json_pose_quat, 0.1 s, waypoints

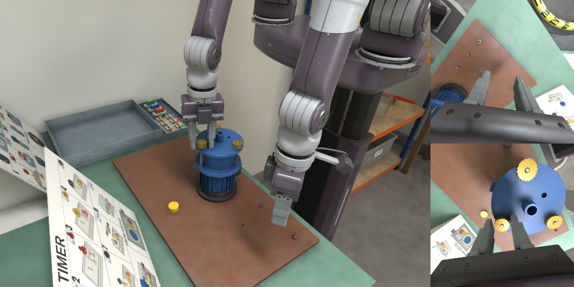R 442 8 201, 0 0 -100, -91 42 0, 34. L 415 269 179, 1 0 -100, 81 58 0, 46. Base. Camera 784 547 639, -48 -67 -57, -83 56 3
{"right": {"position": [0.442, 0.008, 0.201], "rotation": [0.000, 0.541, -0.841, 0.000], "gripper": 0.034}, "left": {"position": [0.415, 0.269, 0.179], "rotation": [0.002, 0.458, 0.889, 0.002], "gripper": 0.046}, "base": [0.000, 0.000, 0.000]}

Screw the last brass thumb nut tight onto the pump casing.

{"right": {"position": [0.441, 0.008, 0.201], "rotation": [0.002, 0.856, -0.517, 0.000]}, "left": {"position": [0.415, 0.268, 0.179], "rotation": [0.002, 0.460, 0.888, 0.003]}}
